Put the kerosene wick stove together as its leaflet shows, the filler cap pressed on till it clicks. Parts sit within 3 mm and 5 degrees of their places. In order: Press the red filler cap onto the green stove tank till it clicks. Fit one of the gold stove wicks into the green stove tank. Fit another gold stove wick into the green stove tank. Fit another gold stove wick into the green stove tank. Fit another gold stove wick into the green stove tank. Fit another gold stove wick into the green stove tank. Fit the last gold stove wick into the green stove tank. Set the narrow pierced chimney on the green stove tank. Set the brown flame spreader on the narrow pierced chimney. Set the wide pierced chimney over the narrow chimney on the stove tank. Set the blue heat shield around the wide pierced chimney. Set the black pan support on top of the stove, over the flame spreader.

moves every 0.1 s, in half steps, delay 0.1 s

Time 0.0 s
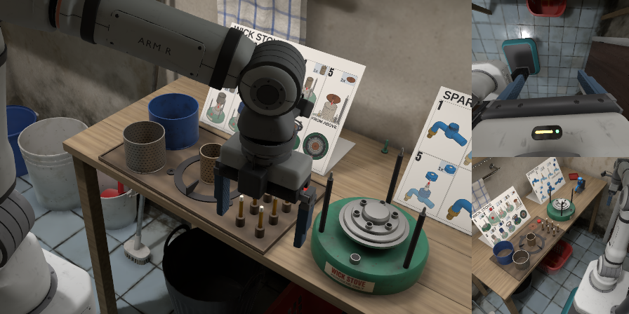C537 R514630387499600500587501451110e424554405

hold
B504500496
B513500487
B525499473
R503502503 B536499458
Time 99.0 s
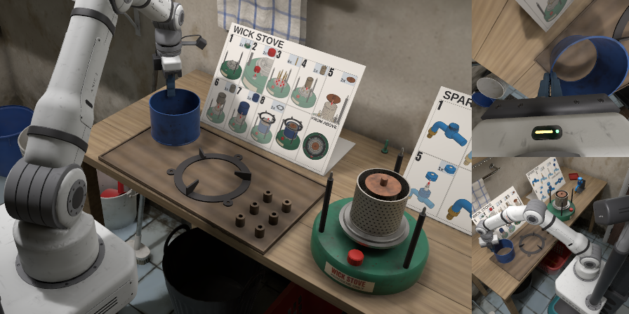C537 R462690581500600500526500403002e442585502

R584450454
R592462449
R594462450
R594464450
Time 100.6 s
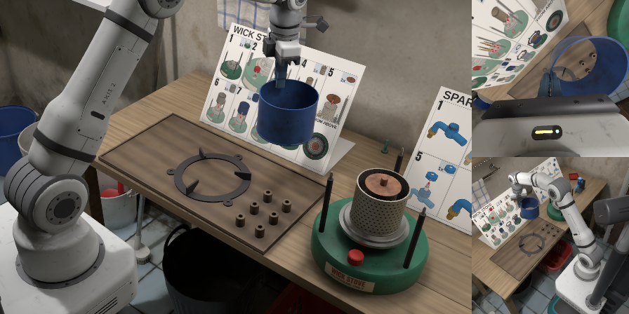C537 R534657536499600501526501403002e469574473

R568464421
R563464417499500498500
R559464414
R558462412
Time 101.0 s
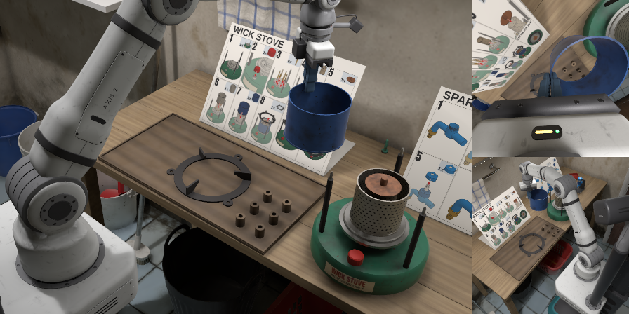C537 R549649519499600501526501403002e474573466

R558464412
R558464412
R558464412
R558466410
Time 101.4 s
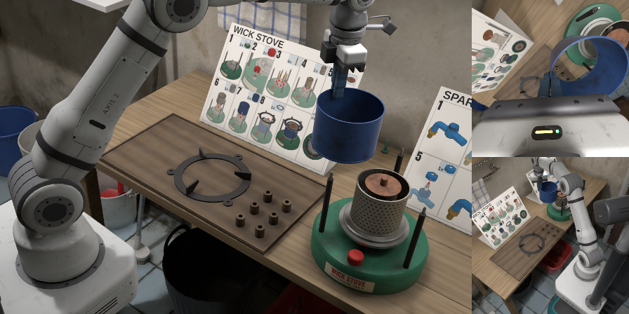C537 R561642501500600501526501403002e479573458

R558476410
R555498417
R547522430
R528540456
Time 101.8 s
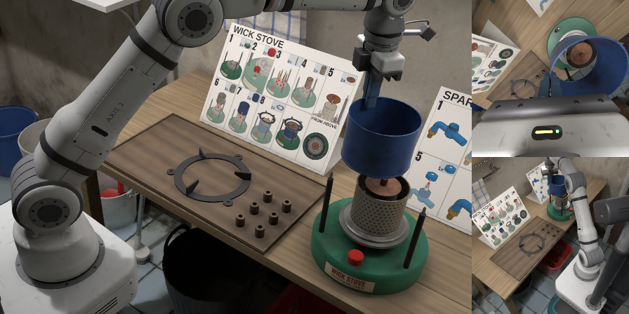C537 R574638483500600501526501403002e486576451

R511540480
R501524496
hold
R498500499
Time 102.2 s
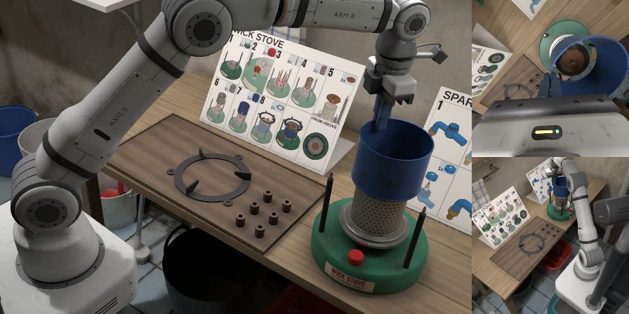C537 R578645477500600501526501403002e489578449

hold
hold
R498504499496500501500
R494512500
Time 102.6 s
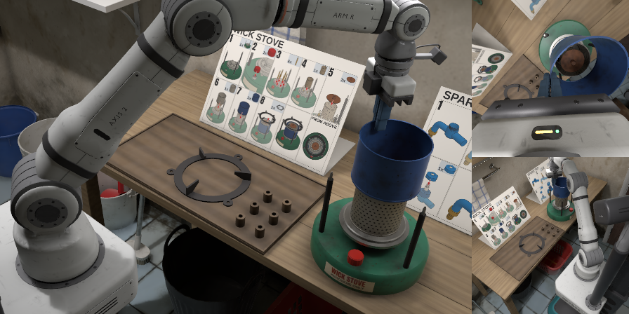C537 R577645477500600501526501403002e488578449

R494526500
R496536499498500499500
R500550500
R502558501
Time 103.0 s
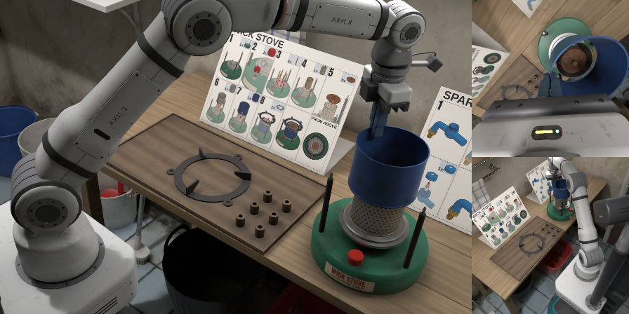C537 R576651477499600499526499403002e489578450

R500560500
R498558499
R498558499
R500554500
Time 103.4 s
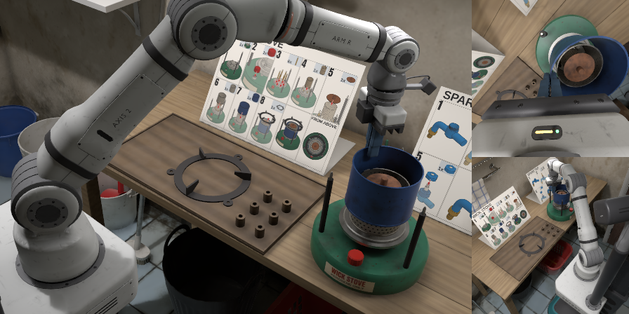C537 R577663477499600499526499403002e491580450

R501538498
R501522498
R498514499
R500512500
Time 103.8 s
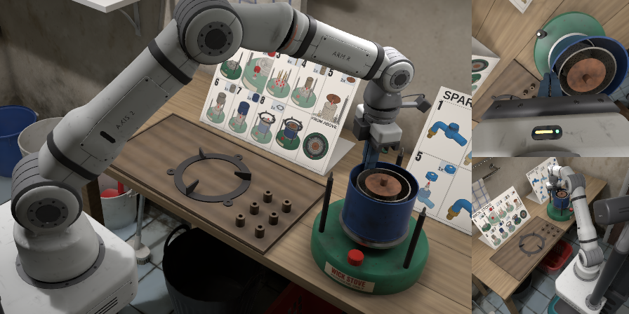C537 R577672477499600499526499403002e493583451

R500506500
hold
hold
R500500500500500500510
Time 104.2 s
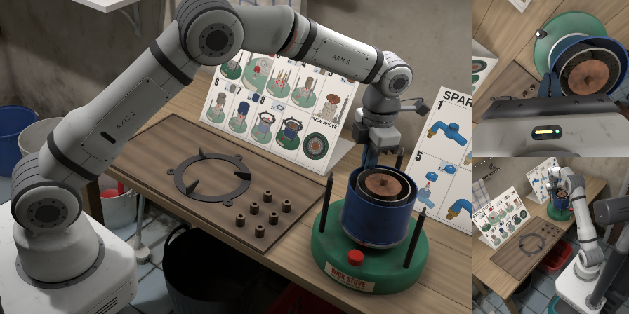C537 R577674477499600499526499403002e493583451

R500500500500500500506
hold
hold
hold
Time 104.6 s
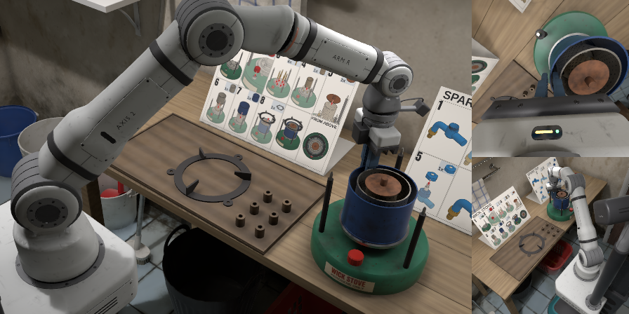C537 R577674477499600499526499403006e493583451

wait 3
R498492499
R498482499
R500470500
R497466503
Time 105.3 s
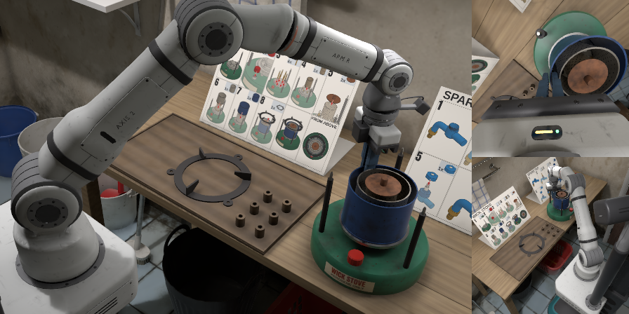C537 R576673477499600499526499403006e493583451

R481466526
R461470554500498500500
R445492577
R439518585500496500509
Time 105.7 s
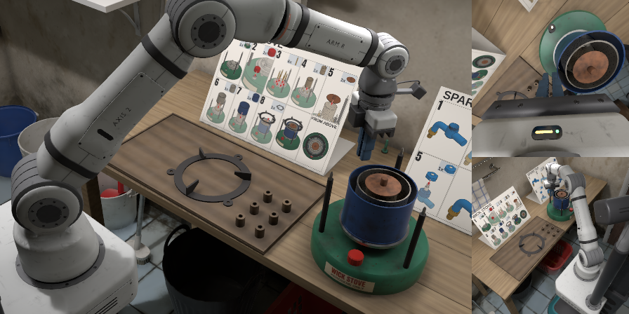C537 R573666482500600499526499404006e489579453

R438530589
R435532591502496501516
R431532590502496501500
R428534585500496500508
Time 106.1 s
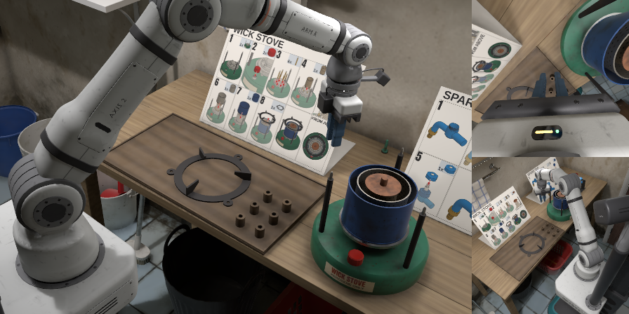C537 R559671501500600499529499404021e483577461

R424534579500496500500
R417534574502496501507
R411534566502496501500
R404536558502496501507
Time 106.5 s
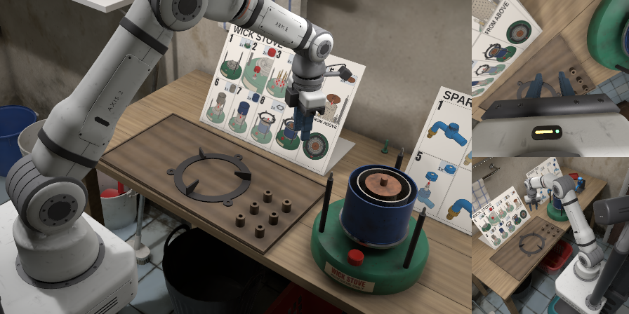C537 R543678517500600499531499405036e476576469

R401536549500496500500
R398534542500496500507
R394532535502496501500
R391532530502496501507
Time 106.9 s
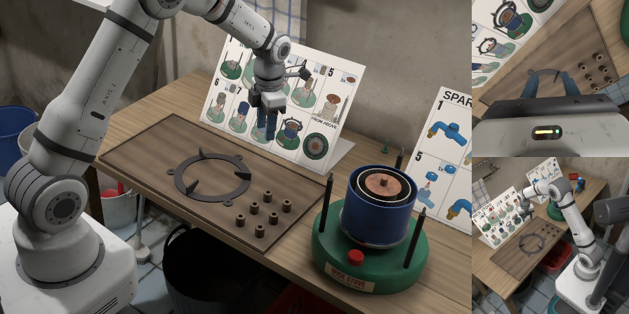C537 R522686528501600499534499406051e468574474

R392532526502496501500
R394534526499496502500
R400542526499496502500
R412550523
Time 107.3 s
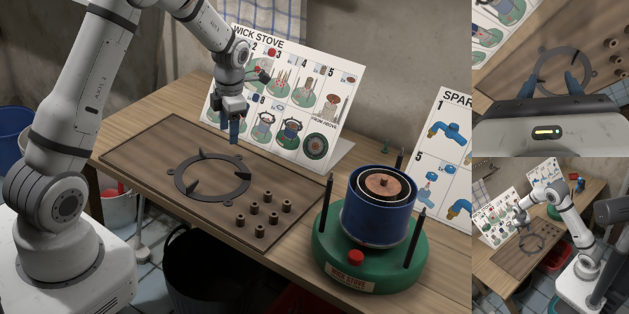C537 R500693534501600499537499407058e459571478

R441552514
R471546507502498501503
R491528502
R498510499500500500500
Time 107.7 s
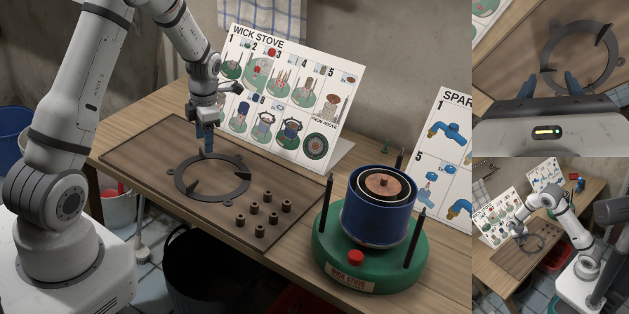C537 R487703537501600500538499408058e455574484

hold
hold
hold
hold
R499514504
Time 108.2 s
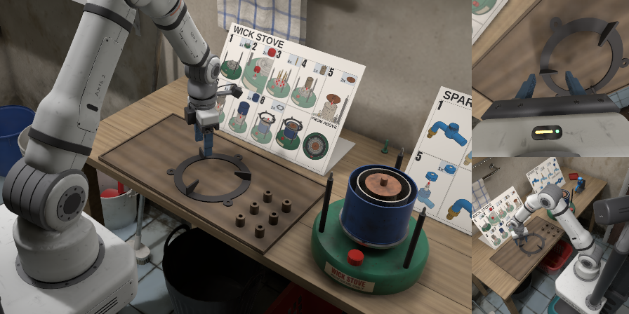C537 R486704537501600499538499408061e456575485

R498532508501498502500
R498542508
R499540502
R500530500
